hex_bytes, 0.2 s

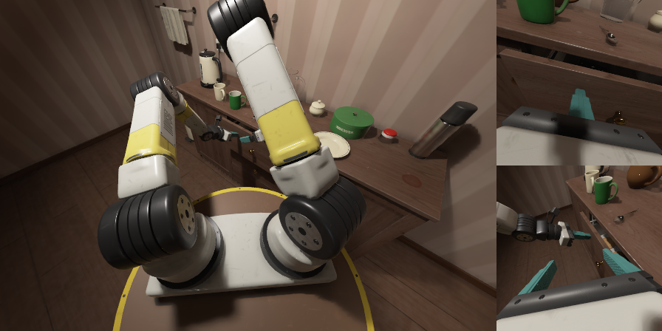R 19 526 669, -50 61 62, 78 0 63, 107. L -77 674 861, 55 56 62, 75 0 -66, 0. Camera 1400, 0 75 67, 100 0 0

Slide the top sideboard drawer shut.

8008008008008008000808A87FF90480A807803FED
